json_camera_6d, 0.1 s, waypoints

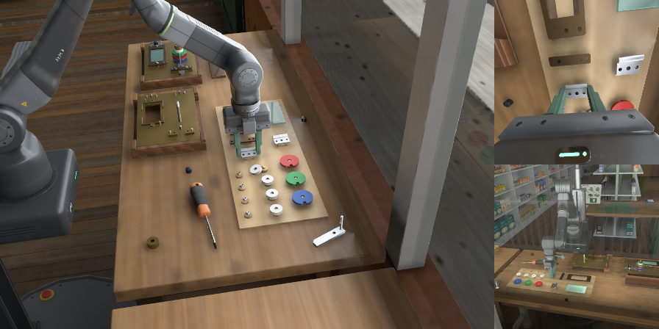R 3 -37 1347, 5 79 61, 99 -13 9, 39. Base. Camera 815, -4 -79 -61
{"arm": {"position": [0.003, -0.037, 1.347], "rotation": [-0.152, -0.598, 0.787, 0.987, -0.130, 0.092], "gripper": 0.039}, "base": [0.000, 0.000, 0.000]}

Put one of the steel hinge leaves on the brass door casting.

{"arm": {"position": [0.003, -0.043, 1.343], "rotation": [-0.152, -0.599, 0.787, 0.987, -0.131, 0.091], "gripper": 0.033}, "base": [0.000, 0.000, 0.000]}
